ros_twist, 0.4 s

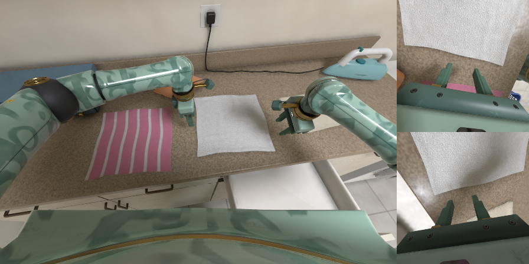R 432 -309 977, 22 3 -98, 97 7 22, 44. L 473 28 977, 0 -12 -99, -100 -5 0, 49. Base. Head 0 58. Camera 105 0 1462, 53 0 -85, 0 -100 0

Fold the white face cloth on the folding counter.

right_twist: {linear: {x: 0.153, y: 0.057, z: -0.042}, angular: {x: -0.03, y: 0.39, z: -0.03}}
right_gripper: {position: 0.044}
left_twist: {linear: {x: 0.044, y: -0.062, z: -0.045}, angular: {x: 0.24, y: 0.01, z: 0.03}}
left_gripper: {position: 0.046}
cmd_vel: {linear: {x: 0.000, y: 0.000}, angular: {z: 0.000}}
head: {pan: 0.00, tilt: 0.00}
